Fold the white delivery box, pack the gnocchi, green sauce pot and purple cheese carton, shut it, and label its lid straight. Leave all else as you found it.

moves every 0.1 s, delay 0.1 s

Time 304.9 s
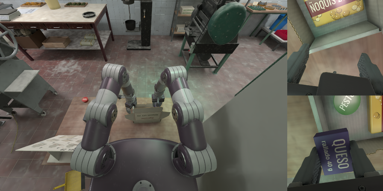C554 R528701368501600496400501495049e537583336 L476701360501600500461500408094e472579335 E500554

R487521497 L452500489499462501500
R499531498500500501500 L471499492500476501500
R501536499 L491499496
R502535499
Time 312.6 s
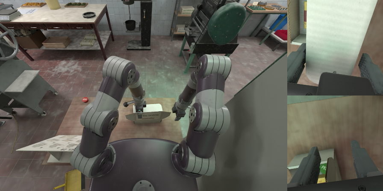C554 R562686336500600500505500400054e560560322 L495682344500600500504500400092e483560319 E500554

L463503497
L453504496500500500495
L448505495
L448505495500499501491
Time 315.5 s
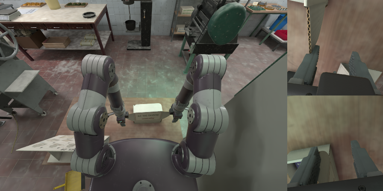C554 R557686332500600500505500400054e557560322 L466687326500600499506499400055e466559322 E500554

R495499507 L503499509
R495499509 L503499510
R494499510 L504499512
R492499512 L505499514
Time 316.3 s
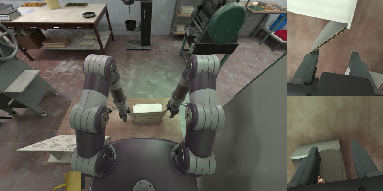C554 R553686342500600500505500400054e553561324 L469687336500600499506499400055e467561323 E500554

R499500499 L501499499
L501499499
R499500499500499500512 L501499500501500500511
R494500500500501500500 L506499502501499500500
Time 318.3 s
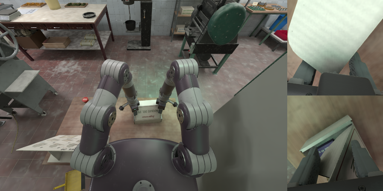C554 R537692354500600499471499404056e541570330 L484693350500600499540499408055e476569328 E500554

R500511508501500500504 L500510508501500500505
R500511508 L499510509
R500510508501500500519 L499510509502500501521
R501509511 L498509511
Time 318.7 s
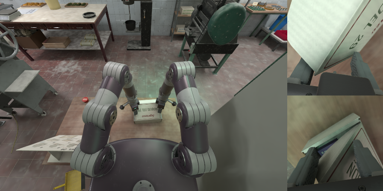C554 R537697358499600498471498404076e541576333 L483698354500600499540499408076e476575332 E500554

R502508513502500499514 L496507512501501500514
R503507513 L495506512
R502506510 L495506509
R502504506 L497505505
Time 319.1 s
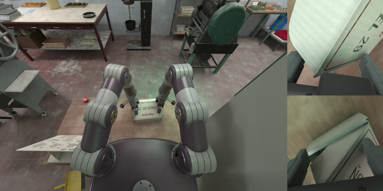C554 R538701363500600500471500404094e542580335 L482701359500600499539499408094e475579334 E500554

hold
L499500500
hold
R500500499500500500500
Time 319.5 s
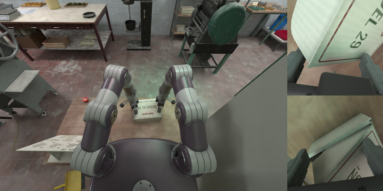C554 R538701364500600500471500404094e542581335 L482702360500600499539499408094e474580334 E500554

R501494503
R504487509500499500500
R503485514
R500487516
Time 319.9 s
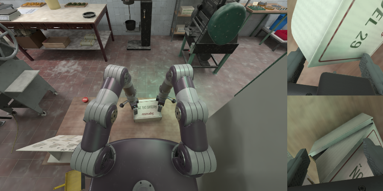C554 R539698367500600500472499404094e543579335 L482702360500600500539499408094e474580334 E500554

R499495513 L499494499
R499503508 L499487500
R499507506 L499482509500502500500
R499508504 L499482521500505500500
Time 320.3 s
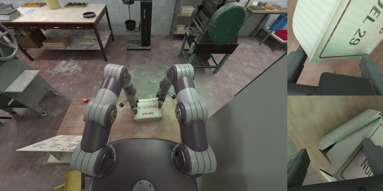C554 R539697372500600499472499404094e543580335 L482699360500600500539500408094e474578333 E500554

R500506502 L506487525500509500500
L517494520500512500500
L528499512500515500500
L533503505501517500500
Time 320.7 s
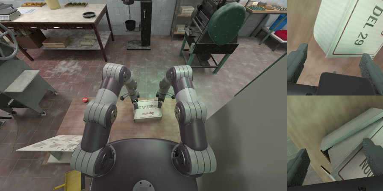C554 R539699373500600499472499404094e544582336 L485694370500600499527499404094e475578333 E500554

R500500499 L529508500501514500500
L521513497500508500500
L512514492500504500500
L505512487
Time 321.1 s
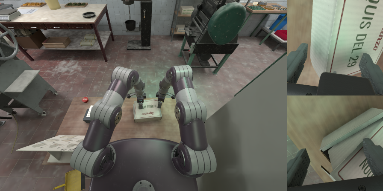C554 R539699373499600499472499404094e543582337 L497698371499600499508499400094e482583333 E500554

L502509486
R500501500 L501507487
R500505501 L500506490
R499508503 L500505495
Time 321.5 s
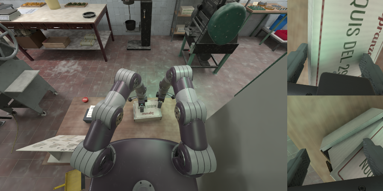C554 R539699373500600499472499404094e543583337 L499702366500600500507500400094e485585333 E500554

R499510503 L500504500
R500511503 L500503503
R500512503 L499504505
R500512502 L499504507
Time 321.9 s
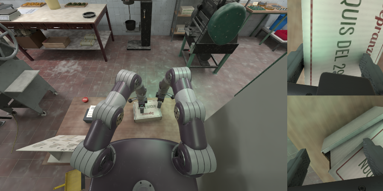C554 R539702375499600499472498404094e543586338 L499705365500600499507499400094e485587333 E500554

R500511501 L499504510
R500510500 L499505510
R500508500 L499506509
R500505499 L499507506
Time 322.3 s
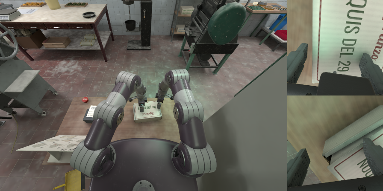C554 R539706376499600499472499404094e543590339 L498707369500600499507499400094e484591335 E500554

R501500498 L500507504
R500492498 L500507502
R500484498 L500506501
R500478498 L499506500
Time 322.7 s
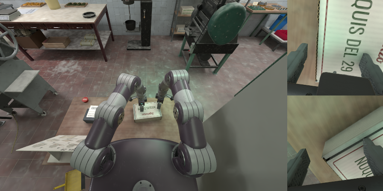C554 R539706376500600500472500404094e543590339 L498710372500600499507499400094e484594336 E500554

R500482499
hold
hold
hold
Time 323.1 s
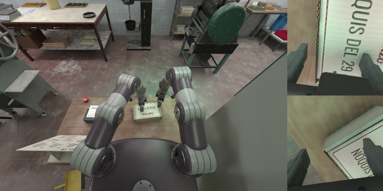C554 R539700376500600500472500404094e543585338 L498711372500600498507498400094e484596337 E500554

R499499499 L499503500
R499496498500500500494 L499501500
R499490494 L499496500
R500485484500501500473 L499488500
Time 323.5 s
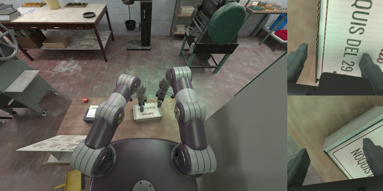C554 R539700376500600500472500404088e543584337 L498711372500600498507498400094e484596336 E500554

R501487466500503500500 L500477498
R501491450500505500469 L499472495501499500497
R502496441500506500500 L495474495501495500500
R502499439500506500468 L487479495500487500488
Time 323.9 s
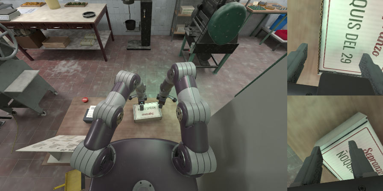C554 R539695362500600500468500405032e543574332 L498703371500600500507500400093e483588334 E500554

R502501439499506500500 L474486492500474500500
R501501447499505500500 L463492489500463500489
R500500470499503500500 L458495487499458500500
R499499490 L456497486499456500488
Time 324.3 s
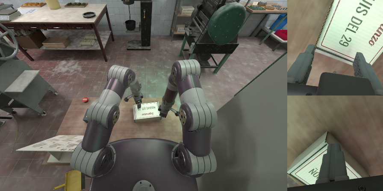C554 R540695338500600501460500408000e542569327 L488696368500600500542500409070e477579333 E500554

L456498486500455500500
L456498485500455500489
R501500499500500500500 L457497485499456500500
L456497485499456501488
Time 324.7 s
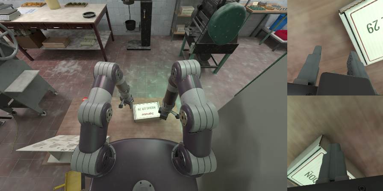C554 R540695335500600500459500409000e542568326 L469695363501600500590500456047e465574333 E500554

L456498485500455501500
L456498486500455500489
L456498486500455500500
L462498487499461501500
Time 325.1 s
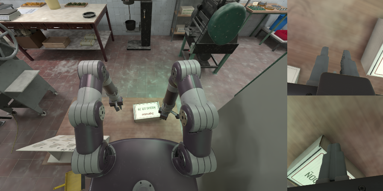C554 R541695335500600500459500409000e542568326 L450694357501600500598499522024e451572332 E500554

R500499499 L479498492499478501500
hold
hold
hold
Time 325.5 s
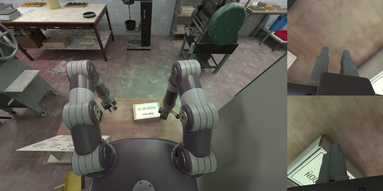C554 R541695335500600500459500409000e543568327 L440694354500600500583500556024e444571330 E500554

hold
B500501500
B500507498
B501518495
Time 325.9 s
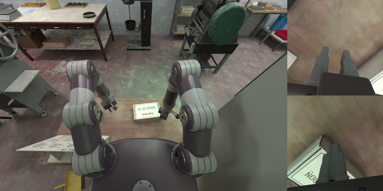C554 R540695335500600500459500409000e542568326 L440694354500600499583500556024e444571330 E500554

L498500499 B503530492
B504540490
B505548487
B506555485
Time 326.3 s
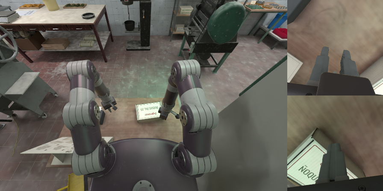C554 R539695335500600500459500409000e538568327 L439694354500600499583500556024e440571331 E500554

B506561484
B506564483
B507565483
B507564484
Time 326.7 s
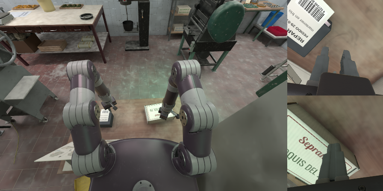C554 R540695335500600500459500409000e542568327 L440694354500600499583500556024e444571330 E500554

B506562484
B506557485
B505550487
B504542489
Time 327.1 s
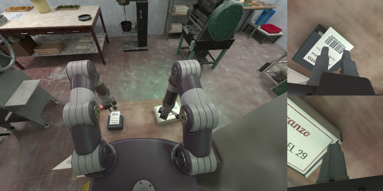C554 R541695335500600500459500409000e541568327 L441694354500600499583500556024e443571331 E500554

B503532491
B502522494
B501510497
hold
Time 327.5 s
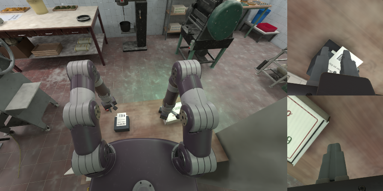C554 R542695335500600500459500409000e544568326 L441694354500600499583500556024e446571330 E500554

hold
hold
hold
hold
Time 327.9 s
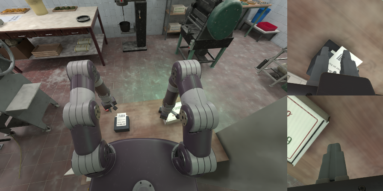C554 R540695335500600500459500409000e541568327 L440694354500600499583500556024e443571330 E500554

hold
hold
L501499499
hold
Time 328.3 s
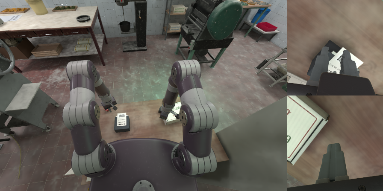C554 R541695335500600500459500409000e543568326 L440694354500600499583500556024e444571330 E500554

hold
L498500501501500500500
L493503507503500501500
L484507516507500503500
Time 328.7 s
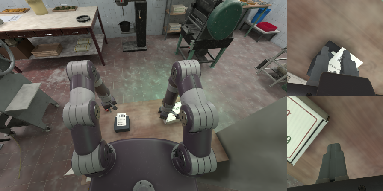C554 R540695335500600500459500409000e542568326 L439694354500600500583500556024e444571330 E500554

L475511527513499505500
L468514537518499504500
L465515544522500502500
L466514548526502500500
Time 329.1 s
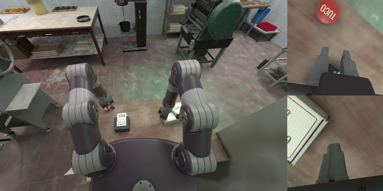C554 R540695335500600500459500409000e542568327 L430699366495598517583494556024e438577332 E500554

L472511548529503494500
L482508543530505488500
L495504534530508482500
L509499520528512476500
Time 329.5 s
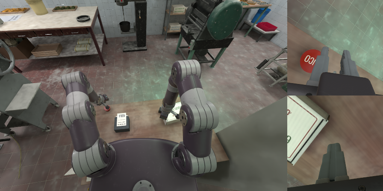C554 R541695335500600500459500409000e542568326 L419706388509581558582461542024e421595333 E500554

L521493504524515470500
L529489487518519467500
L532486470513523466500
L532485455507525466500e480541480
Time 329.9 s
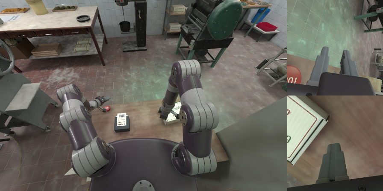C554 R541695335500600500459500409000e543568326 L428703388553546571560420507024e408613327 E500554

L527485445501526468500e484539479
L519487441497525471500e489535480
L512489442494523476500
L508490449493520481500
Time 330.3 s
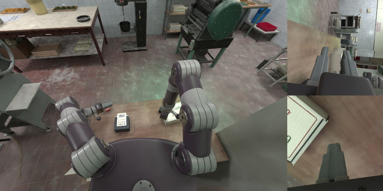C554 R541695335500600500459500409000e543568326 L436698369586517549523403493024e403624321 E500554

L504492461494515486500
L502495474495510491500
L502497487
hold
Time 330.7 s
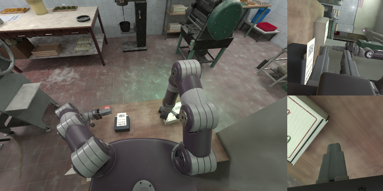C554 R541695335500600500459500409000e543568327 L438695352596501528501400500024e401631317 E500554

hold
hold
hold
L504516501500501500500
L507532503
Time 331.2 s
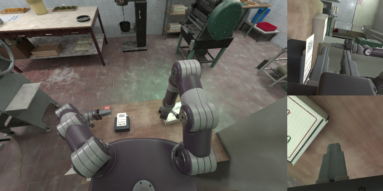C554 R541695335500600500459500409000e543568327 L438695351596500527500400500024e402634316 E500554

L514533505
L520526507501500500500
L523515507
L523505505
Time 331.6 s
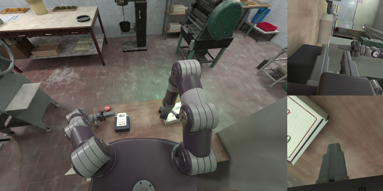C554 R541695335500600500459500409000e543568326 L443707353597500525500400500024e408646316 E500554

L518500504
L512499502
L506499501
L503499500
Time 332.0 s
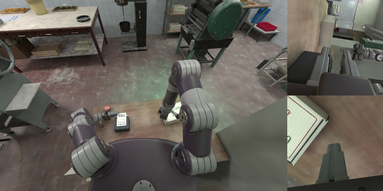C554 R541695335500600500459500409000e542568327 L450709355597500525500400500024e411646319 E500554

hold
hold
L501499499500500500476
hold
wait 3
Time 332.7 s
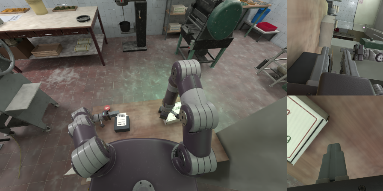C554 R541695335500600500459500409000e542568327 L451709355597500525500400500024e411646319 E500554

hold
hold
hold
hold
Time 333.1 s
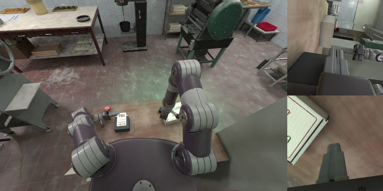C554 R541695335500600500459500409000e542568326 L451709355597500525500400499000e411646319 E500554

hold
R505500500500497500500 L501495500
R510500502500494500500 L500490501
R515500504500491500500 L500486502
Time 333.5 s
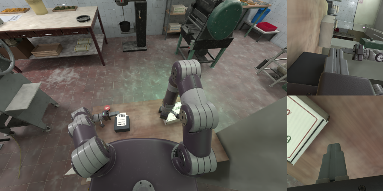C554 R541695336500600500460500408000e543568327 L451708356597500525500400500000e411645319 E500554

R518500504500489500500 L501482501
R520500505501488500500 L501476500
R520500506501487500500 L501472499
R519500506500487500500e516501500 L501471497
